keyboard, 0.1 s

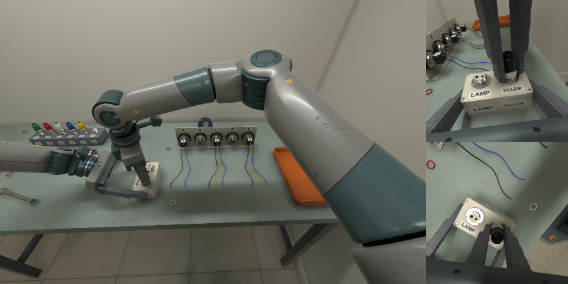R -223 454 333, 0 100 0, 46 0 -89, 27. L -235 496 359, 88 47 8, 9 0 -100, 120. Base. Head -5 41. Camera 1324, 0 66 75, 100 0 0

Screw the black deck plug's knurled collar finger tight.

R> x27 L> x10
